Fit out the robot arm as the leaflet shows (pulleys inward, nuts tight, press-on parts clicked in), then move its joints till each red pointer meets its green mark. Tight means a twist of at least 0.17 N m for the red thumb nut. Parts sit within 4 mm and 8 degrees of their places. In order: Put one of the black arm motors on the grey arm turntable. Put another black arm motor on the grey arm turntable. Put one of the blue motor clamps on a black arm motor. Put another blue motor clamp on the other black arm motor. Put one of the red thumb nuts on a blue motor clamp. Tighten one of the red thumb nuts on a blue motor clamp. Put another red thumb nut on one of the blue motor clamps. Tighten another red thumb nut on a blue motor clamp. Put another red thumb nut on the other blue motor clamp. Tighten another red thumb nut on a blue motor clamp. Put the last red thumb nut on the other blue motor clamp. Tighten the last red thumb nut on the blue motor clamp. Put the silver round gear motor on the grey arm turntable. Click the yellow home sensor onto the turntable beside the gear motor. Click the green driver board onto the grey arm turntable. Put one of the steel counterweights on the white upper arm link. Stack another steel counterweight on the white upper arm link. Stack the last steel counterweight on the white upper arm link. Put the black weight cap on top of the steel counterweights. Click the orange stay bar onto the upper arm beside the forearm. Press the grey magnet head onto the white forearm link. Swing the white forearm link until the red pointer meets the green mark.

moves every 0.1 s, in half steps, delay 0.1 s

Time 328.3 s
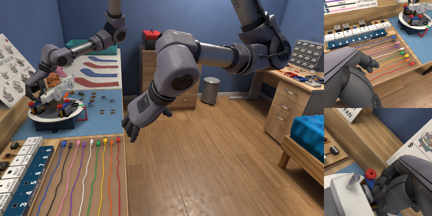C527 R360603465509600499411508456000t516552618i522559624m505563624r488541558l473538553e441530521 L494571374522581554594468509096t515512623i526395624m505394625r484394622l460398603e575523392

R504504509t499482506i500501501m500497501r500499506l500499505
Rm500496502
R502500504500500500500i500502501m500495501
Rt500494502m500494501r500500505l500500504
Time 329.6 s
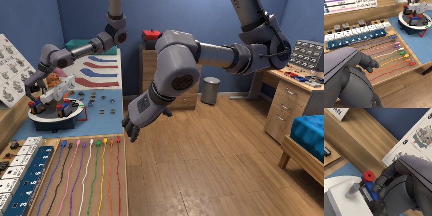C527 R359603464508600499408507462016t515531625i522563625m505561625r489540566l473538560e443532518 L494571374522581555594468509096t515512623i526395624m505394625r484394622l460398603e575523392

Rt500499500i500501501m500502500
R498502510t500499500i500502500m500503500
R495504518t500497500i500505500m500504501
R493504525498500501500
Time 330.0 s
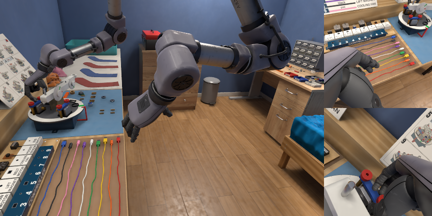C527 R358603466509600499408508463024t515527624i522566625m505566624r489540566l473538560e442531519 L494571374522581555594468509096t515512623i526395624m505394625r484394622l460398603e575523392

R493502525496498502500i501507500
R496502515
R497500503499500503500i500500501
Ri500498500
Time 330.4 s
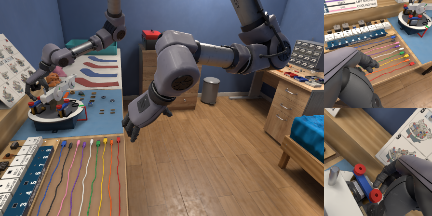C527 R357603470508600498408506462033t515524624i523573625m505570625r489540566l473538560e440529523 L494571374522581555594468509096t515512623i526395624m505394625r484394622l460398603e575523392

R502500499500500500500
Rt500502500i500498500m500499500
R498498496t500501500i500500501m500501500
R498498496498498501500t501507499i500497500m500497500r500500499l500500499
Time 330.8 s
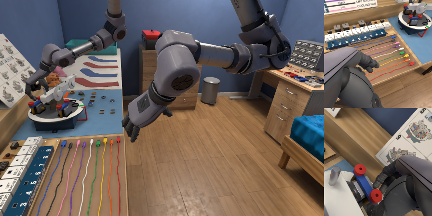C527 R357603470507600498408506462032t515524624i523571625m505570625r489540566l473538560e441529523 L494571374522581555594468509096t515512623i526395624m505394625r484394622l460398603e575523392

R498498496t500501500i500498500m500499500r500500501
Rt500503500i500495499m500496500
Rt500503501i499494500m500496501r500500501
Rt500504500m500496500l500500501
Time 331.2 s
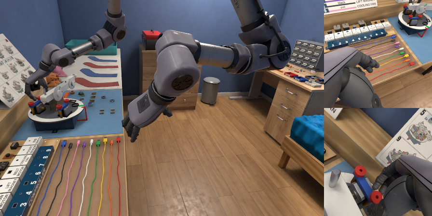C527 R356603469507600497408505461025t515528624i522567625m505567625r489540567l473538559e441529523 L494571374522581555594468509096t515512623i526395624m505394625r484394622l460398603e575523392

Rt500504500i500495500m500495500
Rt500504499i500498499m500498499
Rt501513496i500494498m500495498r500500497l500500498
Rt502521493i499491497m500491496
Rt502522492i499490497r500500497l500500497
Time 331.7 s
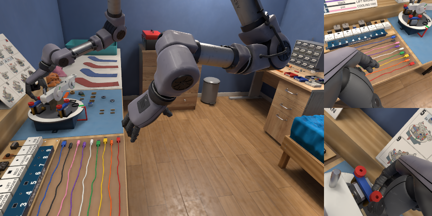C527 R357603469507600497408505461018t515530625i522563625m505564625r489540566l473538560e441529523 L494571374522581555594468509096t515512623i526395624m505394625r484394622l460398603e575523392

Ri499489497m500490496r500500497l500500497
Rt502524491i499488496m500489495r500500497
R498498501501502502500t502526490i499487496m500487495r500500497l500500498
R498498501503512501500t502527489i499486495r500500497l500500498
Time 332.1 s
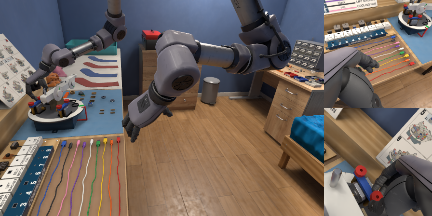C527 R357603469507600497408505461016t516532624i522562625m505563625r489540562l473538556e441529523 L494571374522581555594468509096t515512623i526395624m505394625r484394622l460398603e575523392

R498498501504524498500t502526490i499487496m500488495l500501498
R498498501504536498500t502525491i499488496r500501497l500501498
R498500501504542500500t503523491i499489496m500489495l500501498
R498500501504540500500t504522492i499491496l500501498
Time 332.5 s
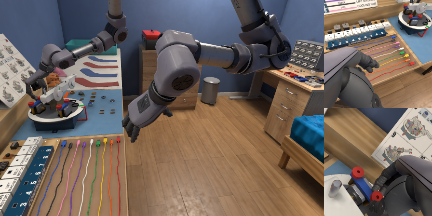C527 R357603469507600497403506477015t513532624i522561625m505563625r489540558l473538553e443531519 L494571374522581555594468509096t515512623i526395624m505394625r484394622l460398603e575523392

R499498503504534500500t506520493i499493497m500490495r500501499
R498498505504520500500t507519494m500489496l500501499
Rt508519493r500501499l500501499
Rt508520493m500488495r500501499
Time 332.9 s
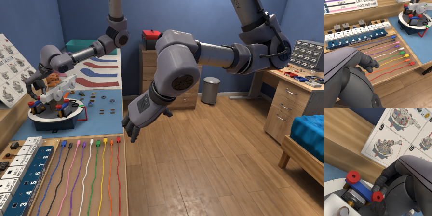C527 R356603469506600498400506501015t511532624i522560624m505565625r488542557l472539551e445534513 L494571374522581554594468509096t515512623i526395624m505394625r484394622l460398603e575523392

R499498503t508521493
Rt507517495i500495499m500490496
Rt502506499i500498500m500496499
Rt499500500i500501500m500501500
Rt499500500
Rt500500499m500501500
Rt501500500i500501500m500501500
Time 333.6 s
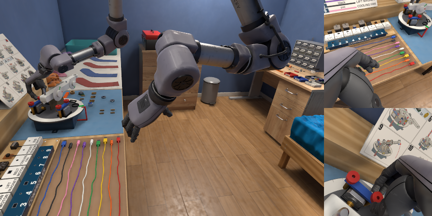C527 R356603469506600499400506502019t511530624i522562625m505566626r488543556l472540551e445534513 L494571374522581555594468509096t515512623i526395624m505394625r484394622l460398603e575523392

Rt501498500i500503500m500503500
Rt501494500i501507500m500505500r500499503l500499502
Rt502494500i501508500m500503500r500499505l501498505
Rt502497500i500505501m500501500r500499505l501498506
Rt502499500i500501501r500499506l500499505
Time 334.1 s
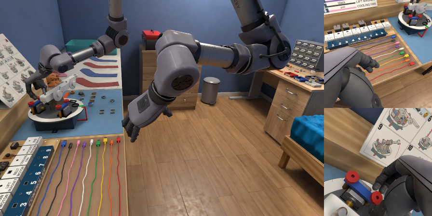C527 R356603469506600499400506502029t512525624i522568625m505570626r488542558l473539553e445534513 L494571374522581555594468509096t515512623i526395624m505394625r484394622l460398603e575523392

R500490500r500499505l500500504
R500480500t501500500m500499500r500499504
R500484500l500500502
hold
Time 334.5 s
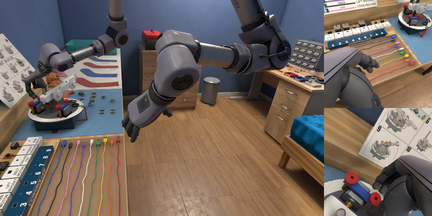C527 R356601469506600499400506502030t514524624i522569626m505570626r489540565l473538559e445534514 L494571374522581555594468509096t515512623i526395624m505394625r484394622l460398603e575523392

Rr500500501
hold
R500498500500502500500t500499500i500502500m500501500
R502478510500512500500t500496500i500505500m500505500
R506456524498526501500t500495500
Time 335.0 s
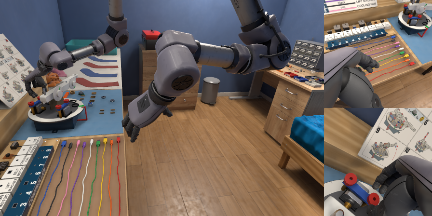C527 R356600469506600499400506502030t515524624i522569626m505569626r489540566l473538560e445534514 L494571374522581555594468509096t515512623i526395624m505394625r484394622l460398603e575523392

R521440543499538503500
R540434561502546504500
R556442574503548503500i500501500
R562456582503548503500
